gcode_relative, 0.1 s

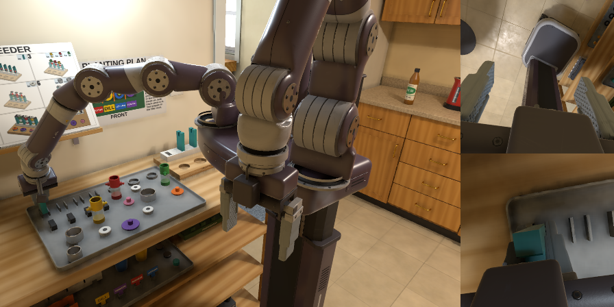R 531 -517 947, 6 -47 -88, -99 -12 0, 20. L 280 255 1214, -1 0 -100, 29 -96 0, 94. Base. Camera 551 548 1538, -54 -73 -42, -81 58 3

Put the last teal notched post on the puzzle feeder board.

T1 G91 G1 X-6.3 Y15.2 Z10.6 A0.0 B0.0 C0.0 S0.5
